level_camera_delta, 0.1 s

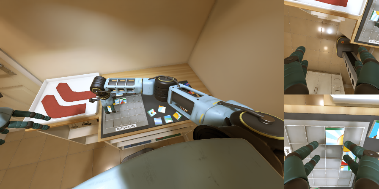R -203 563 296, 0 100 1, -24 -1 97, 56, tips 19 -36 131, 19 36 131, -19 36 131, -19 -36 131. L -419 349 94, 0 100 0, 93 0 37, 112, tips 19 66 131, 19 -66 131, -19 -66 131, -19 66 131. Base. Camera 631, 0 82 58, 100 0 0

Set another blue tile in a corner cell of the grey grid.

R573495496499489500502t500500500i500501500m500501500r500499500 L501500500500500500500 B500500500
